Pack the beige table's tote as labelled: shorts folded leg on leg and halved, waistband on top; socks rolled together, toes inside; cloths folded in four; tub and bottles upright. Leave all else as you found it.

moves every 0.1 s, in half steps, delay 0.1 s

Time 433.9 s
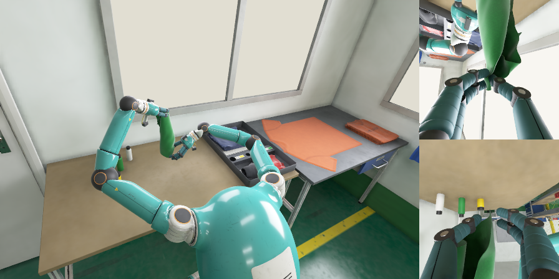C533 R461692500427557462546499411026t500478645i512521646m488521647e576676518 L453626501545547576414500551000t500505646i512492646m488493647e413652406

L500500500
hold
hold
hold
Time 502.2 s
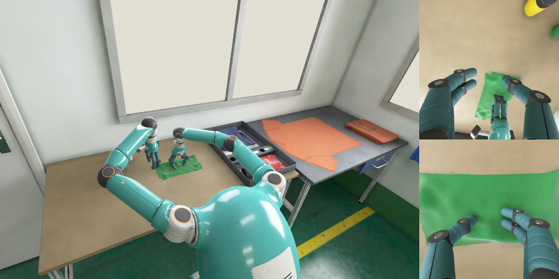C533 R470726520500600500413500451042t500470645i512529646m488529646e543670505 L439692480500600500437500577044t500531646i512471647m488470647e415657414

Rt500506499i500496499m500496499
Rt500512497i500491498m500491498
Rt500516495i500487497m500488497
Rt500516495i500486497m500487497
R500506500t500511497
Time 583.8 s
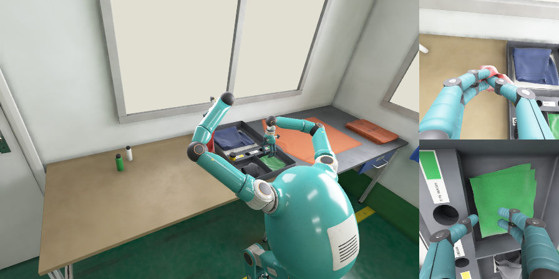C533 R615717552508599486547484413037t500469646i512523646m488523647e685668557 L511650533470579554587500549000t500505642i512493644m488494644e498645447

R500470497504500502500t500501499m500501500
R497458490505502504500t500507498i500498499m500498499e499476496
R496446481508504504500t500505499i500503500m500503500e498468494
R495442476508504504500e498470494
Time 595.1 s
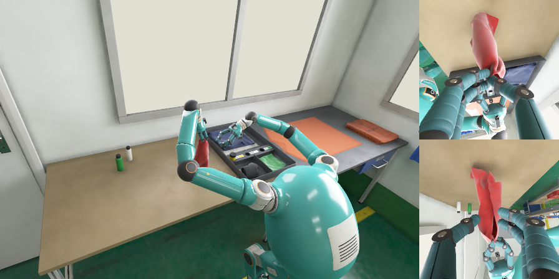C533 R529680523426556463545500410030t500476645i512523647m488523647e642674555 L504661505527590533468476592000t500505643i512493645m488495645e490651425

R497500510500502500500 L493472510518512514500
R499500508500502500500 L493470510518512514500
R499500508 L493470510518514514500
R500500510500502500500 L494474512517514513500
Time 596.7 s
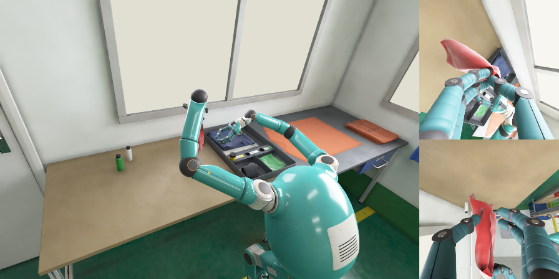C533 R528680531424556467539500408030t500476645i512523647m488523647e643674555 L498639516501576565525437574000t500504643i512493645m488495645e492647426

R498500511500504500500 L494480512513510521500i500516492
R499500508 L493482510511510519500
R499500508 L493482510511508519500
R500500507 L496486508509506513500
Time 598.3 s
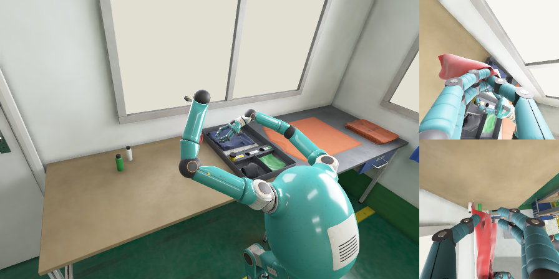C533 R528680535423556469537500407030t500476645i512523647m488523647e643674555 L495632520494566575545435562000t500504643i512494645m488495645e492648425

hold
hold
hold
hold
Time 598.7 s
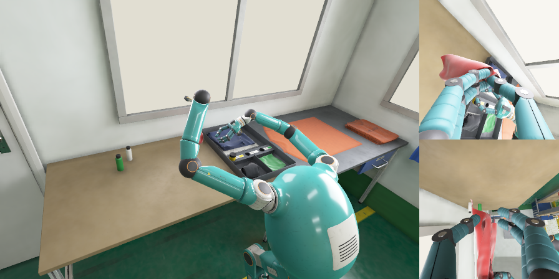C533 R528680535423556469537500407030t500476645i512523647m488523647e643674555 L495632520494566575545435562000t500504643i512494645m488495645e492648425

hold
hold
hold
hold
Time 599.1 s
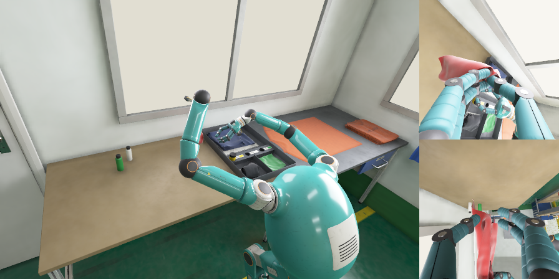C533 R528680535423556469537500407030t500476645i512523647m488523647e643674555 L495632520494566575545435562000t500504643i512494645m488495645e492648425

hold
hold
hold
hold
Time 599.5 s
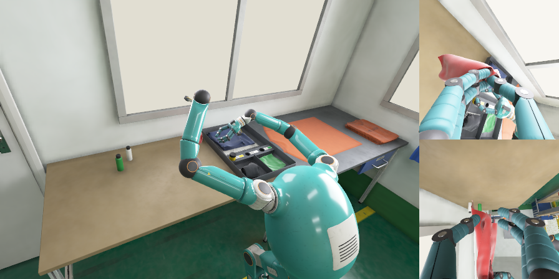C533 R528680535423556469537500407030t500476645i512523647m488523647e643674555 L495632520494566575545435562000t500504643i512494645m488495645e492648425

hold
hold
hold
hold
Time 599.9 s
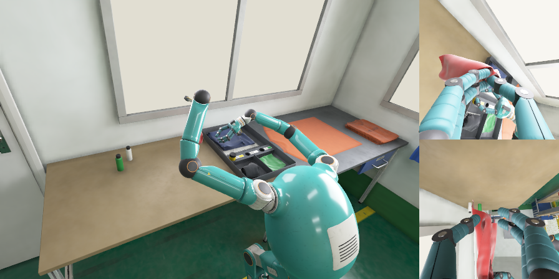C533 R528680535423556469537500407030t500476645i512523647m488523647e643674555 L495632520494566575545435562000t500504643i512494645m488495645e492648425

hold
hold
hold
R494500499
R489502498502498499500i500499500m500499500
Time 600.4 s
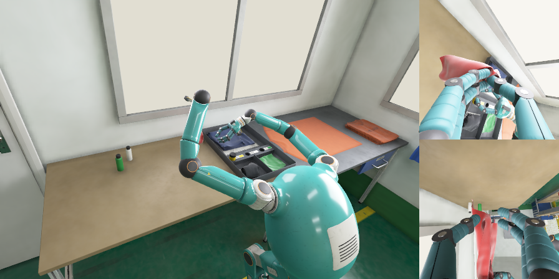C533 R528680535423556469537500407030t500476645i512523647m488523647e642674555 L495632520494566575545435562000t500504643i512494645m488495645e492648425

R482506499t500501500
R477508499500498500500
R476508501t500504499i500497499m500497499
R474506499500498500500t500499500i500499500m500499500
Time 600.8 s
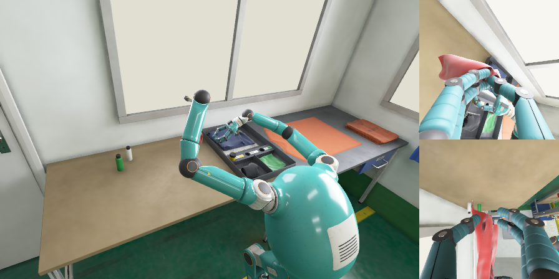C533 R523682534424556468538500408028t500477645i512522647m488522647e638675553 L495632520494566574545435562000t500504643i512494645m488495645e492648425

R473506500t500503499i500497499m500497499e477494489
R476506501501498502500t500500501i500500501m500501500 Le502496496
R483504500
R488502501500498500500m500501501
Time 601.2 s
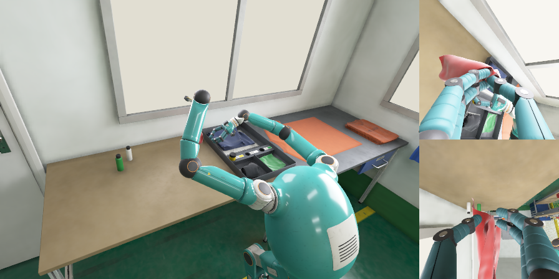C533 R518683534424556467540501408026t500478645i512521647m488521646e633675551 L495632520494566575545435562000t500504643i512494645m488495645e492647425

hold
Ri500500499
hold
hold
hold
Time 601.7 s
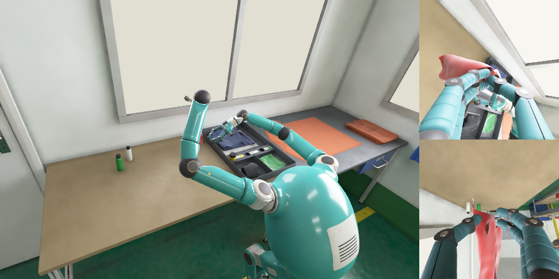C533 R517683535424556467540500408026t500478646i512521646m488521647e632675550 L495632520494566575545435562000t500504643i512494645m488495645e492647424

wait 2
R495500496500502500500
R490500493500504500500t500502499m500498499
R482502489500508500500t500501500i500499501m500499500
R478502487500510500500i500501501
R478500487500508500500t500504499i500498499m500497499
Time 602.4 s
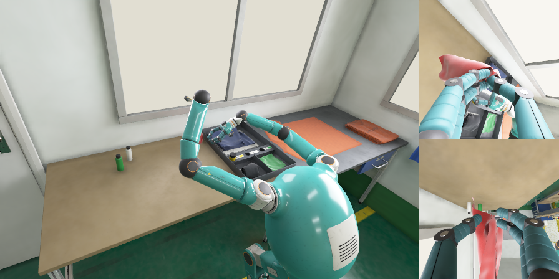C533 R514683533423556470536500407025t500479645i512521647m488520647e630674549 L495632520494566575545435562000t500504643i512494645m488495645e492647424

R478500487498508501500t500501500i500499500m500499500
R476502488500508500500i500498500m500499500
R476502488500506500500
R476500488500504500500
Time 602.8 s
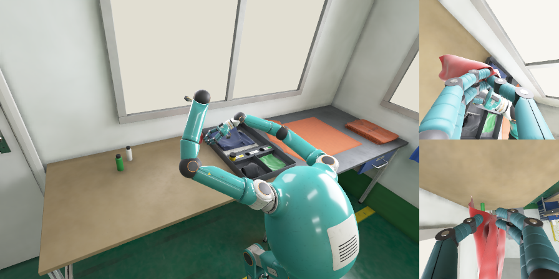C533 R509683530421556475531500405022t500480645i512520647m488519647e626673547 L495632520494566575545435562000t500504643i512494645m488495645e492647424

R476500488
R476500488
R477502489
R484500492
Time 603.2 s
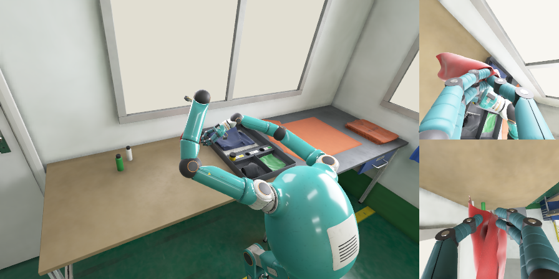C533 R503684527421556475530500405022t500480645i512519647m488519647e621672543 L495632520494566575545435562000t500504643i512494645m488495645e492647424

R489498495
hold
hold
hold
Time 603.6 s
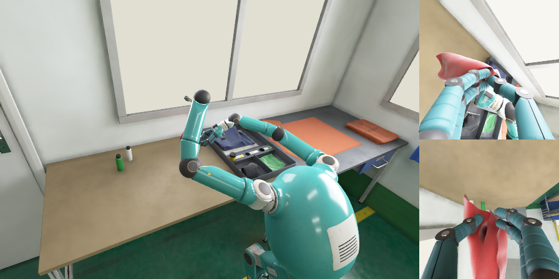C533 R502683527421556475530500405022t500480645i512519647m488519647e619672542 L495632520494566575545435562000t500504643i512494645m488495645e492647424

hold
hold
hold
hold
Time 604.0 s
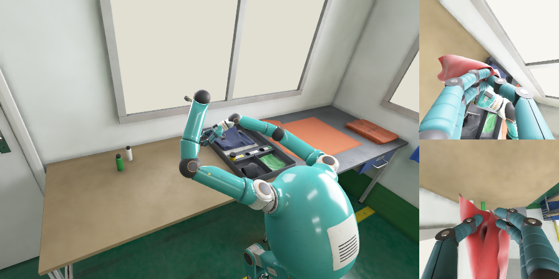C533 R502683527421556475530500405022t500480645i512519647m488519647e620672542 L495632520494566575545435562000t500504643i512494645m488495645e492647424

hold
hold
hold
hold
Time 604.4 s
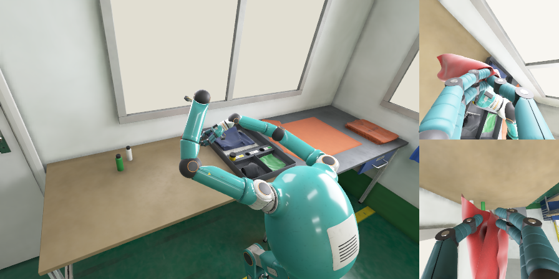C533 R502683527421556475530500405022t500480645i512519647m488519647e620672543 L495632520494566575545435562000t500504643i512494645m488495645e492647424

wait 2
R499500498t500501500i500499500m500499500
R495500496t500505499i500496499m500496499
R495500496t500503500i500496500m500496500
R495500496t500506498i500495498m500495498
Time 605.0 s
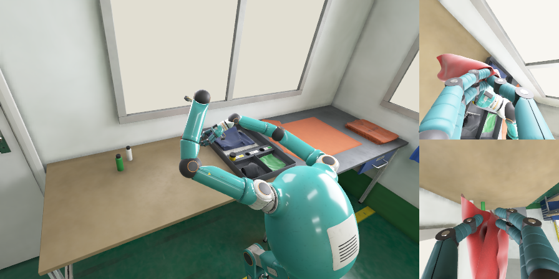C533 R501683526421556475530500405018t500482645i512517646m488518646e619672542 L495632520494566575545435562000t500504643i512494645m488495645e492647424

R496502498t500512496i500490497m500490497
R495502496t500502500i500498500m500499500
R493502498t500504498i500496499m500497499
R493500498t500495503i500504502m500504502
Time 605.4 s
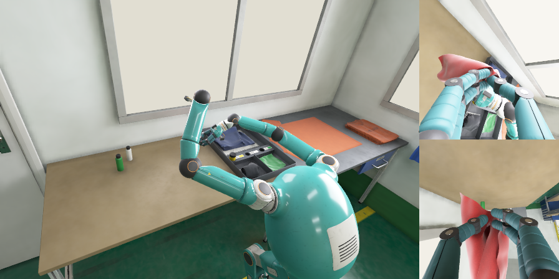C533 R500684526421556475530500405004t500490643i512511645m488511645e618672541 L495632520494566575545435562000t500504643i512494645m488495645e492647424

R496500498t500495502
R496500498t500495502
hold
hold
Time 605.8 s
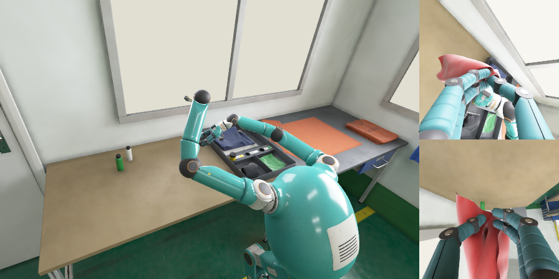C533 R499684525421556475530500405012t500485645i512514646m488514646e617672540 L495632520494566575545435562000t500504643i512494645m488495645e492647424

hold
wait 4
Ri500499500m500499500
R498500501t500502500
Rt500507497i500494498m500494498
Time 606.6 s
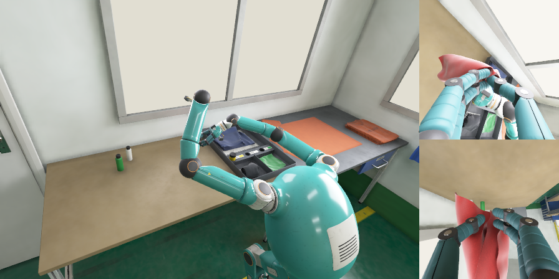C533 R499684525421556475530500405011t500485645i512513646m488514646e617672540 L495632520494566575545435562000t500504643i512494645m488495645e492647424

R499500498t500504500i500495500m500495500
R499500498498500501500t500504500
Rt500501502i500497501m500497501
Rt500503501i500496501m500496501
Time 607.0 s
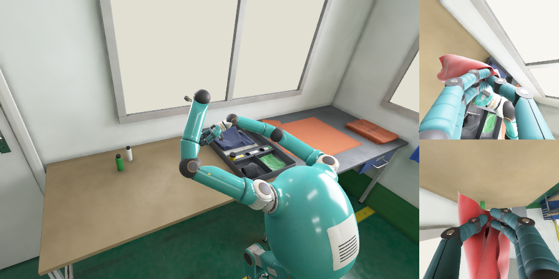C533 R498684525421555475530500405002t500490645i512508647m488509647e617672540 L495632520494566575545435562000t500504643i512494645m488495645e492647424

Rt500504500i500495500m500495500
Rt500505500i500495500m500495500
Rt500505500i500494500m500494500
Rt500504500i500495500m500495500
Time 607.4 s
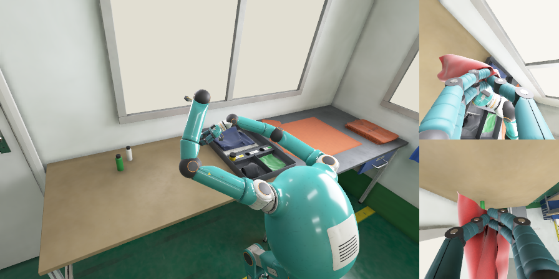C533 R498684525421555475530500405000t500494646i512504647m488505647e617672540 L495632520494566575545435562000t500504643i512494645m488495645e492647424

Rt500505500
Rt500511495i500491496m500491496
Rt500520489i500484491m500484491
R501498502t500526484i500478488m500479488
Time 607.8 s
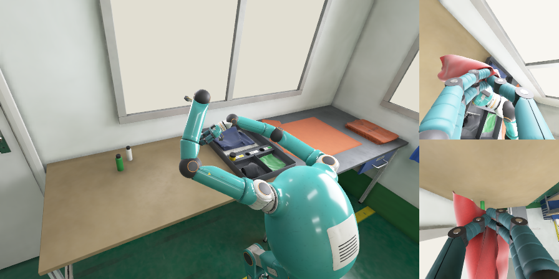C533 R498684525421555475530500405000t500497645i512501647m488501647e617672540 L495632520494566575545435562000t500504643i512494645m488495645e492647424

R511494505t500524485e511490509
R520488510
R524486512i500481489
R524484512
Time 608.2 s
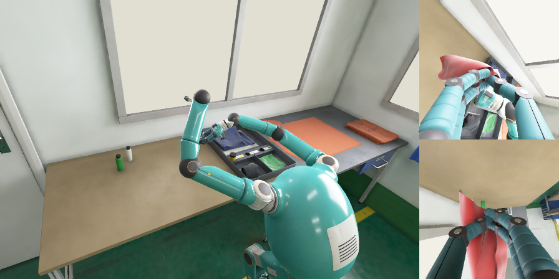C533 R502682527420555475530500404000t500499645i512500647m488500646e620670543 L495632520494566575545435562000t500504643i512494645m488495645e492647425

R524488512
R523488511
R515494507
hold
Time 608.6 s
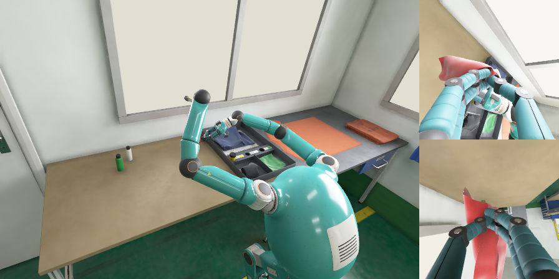C533 R507679529421555475530500404000t500499645i512500647m488500646e624670546 L495632520494566575545435562000t500504643i512494645m488495645e492647425

hold
hold
hold
hold
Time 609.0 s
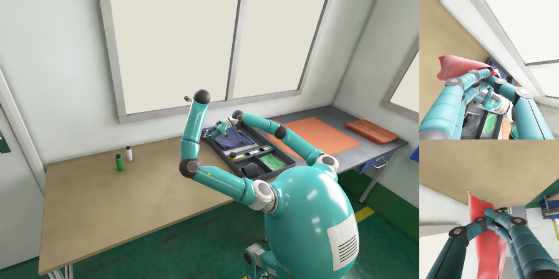C533 R507679529421555475530500405000t500499645i512500647m488500646e624670546 L495632520494566575545435562000t500504643i512494645m488495645e492647425

Rt500496501i500504500m500504500
Ri500505500m500504501
Rt500496500m500504500
Rm500501500
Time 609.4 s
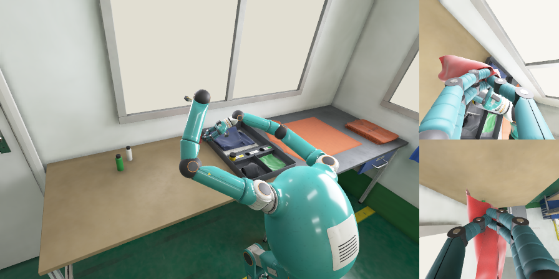C533 R507679529421555475530500405000t500496645i512504646m488504646e624670546 L495632520494566575545435562000t500504643i512494645m488495645e492647425

Rt500500499i500500499
Rt500502499i500498499m500499499
Rt500504499i500496499m500496499
Rt500510496i500489497m500490497
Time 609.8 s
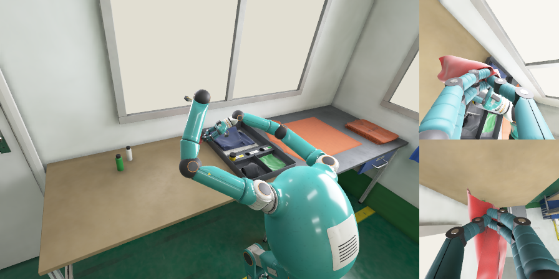C533 R507679529421555475530500405000t500496644i512504646m488503646e624670545 L495632520494566575545435562000t500504643i512494645m488495645e492647425

Rt500518491i500483493m500484493
Rt500524487i500479490m500479490
hold
Rt500522487
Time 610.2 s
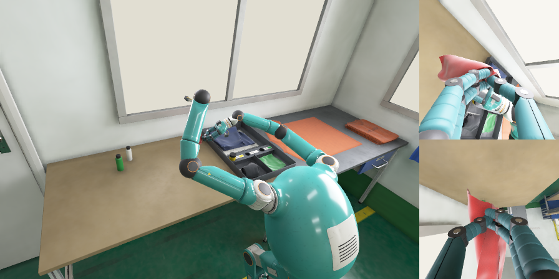C533 R507679529421555475530500405000t500499644i512500646m488500646e624670545 L495632520494566575545435562000t500504643i512494645m488495645e492647425

hold
Rt500495501i500504500m500504500
Rm500505500
Ri500504500
Rt500498500m500502500
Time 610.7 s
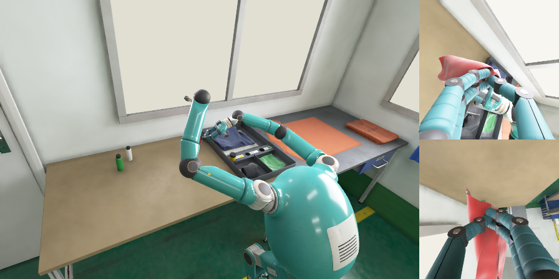C533 R507679529421555475530500405000t500496645i512504646m488504646e624670545 L495632520494566575545435562000t500504643i512494645m488495645e492647425

Rt500500499i500500499m500499500
Rt500508497i500491498m500492498
Rt500516492i500484494m500485494
Rt500523487i500479490m500480490
hold
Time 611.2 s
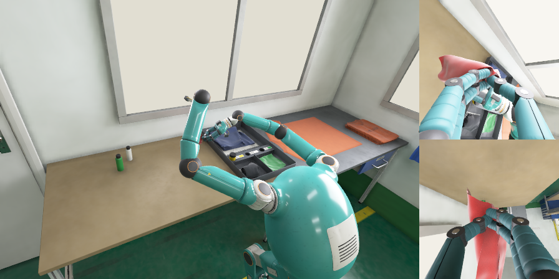C533 R507679529421555475530500405000t500498644i512501647m488501646e624670545 L495632520494566575545435562000t500504643i512494645m488495645e492647425

Rt500496502i500504501m500504501
Rt500494502i500505501m500505501
Rt500495501
hold
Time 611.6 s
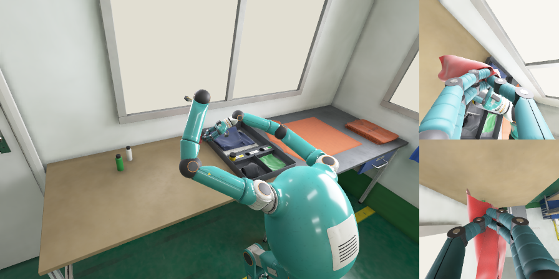C533 R507679529421555475530500405000t500495644i512504647m488504647e624670546 L495632520494566575545435562000t500504643i512494645m488495645e492647425

Rt500499500i500501500m500501500
Rt500504499i500494499m500494499
Rt500514494i500486495m500487495
Rt500521488i500480490m500481490
Rt500523486i500480489m500480489
Rt500496501i500504500m500503500
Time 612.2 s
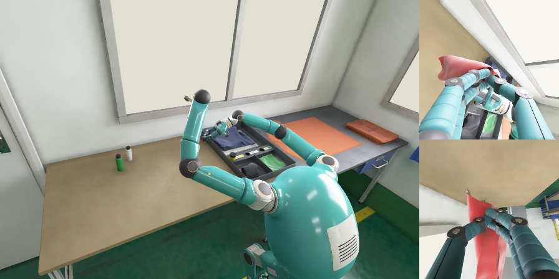C533 R507679529421555475530500405000t500499644i512501646m488501646e624670545 L495632520494566575545435562000t500504643i512494645m488495645e492647425

Rm500504501
Rm500504501
Rt500499500i500501500m500501500
Rt500501499i500499499m500499499
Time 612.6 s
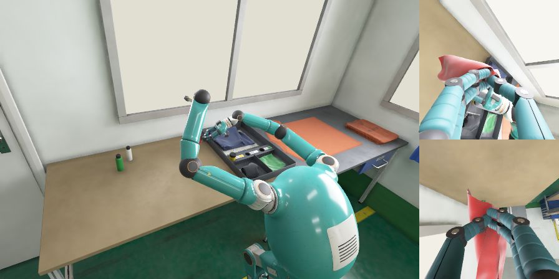C533 R507679529421555475530500405000t500495644i512505647m488504647e624670545 L495632520494566575545435562000t500504643i512494645m488495645e492647425

Rt500509497i500490497m500491497
Rt500517491i500483493m500484493
Rt500518491i500483493m500484493
R504500502501498502500t500501499i500499499m500499499 L500496497
R509500506500498503500t500498501i500503500m500503500 L502492493
